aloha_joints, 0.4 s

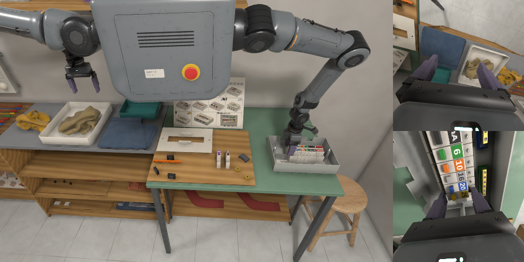R joints 31 78 -99 90 -23 -11 12, 194 -533 68, 0 -1 -100, -100 10 0, 58. L joints -12 102 -5 128 -69 -1 129, 310 436 378, 0 0 -100, 0 100 0, 94. Torso joints 742. Base. Camera -668 -65 926, 77 0 -64, -2 -100 -3
[-0.210, 1.788, -0.087, 2.232, -1.204, -0.012, 2.244, 1.00, 0.543, 1.360, -1.722, 1.567, -0.406, -0.186, 0.209, 0.62, 0.742, 0.000, 0.000, 0.000]

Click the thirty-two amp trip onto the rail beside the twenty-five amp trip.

[-0.199, 1.789, -0.097, 2.231, -1.205, -0.011, 2.241, 1.00, 0.567, 1.451, -1.689, 1.754, -0.472, -0.274, 0.248, 0.62, 0.741, 0.000, 0.000, 0.000]
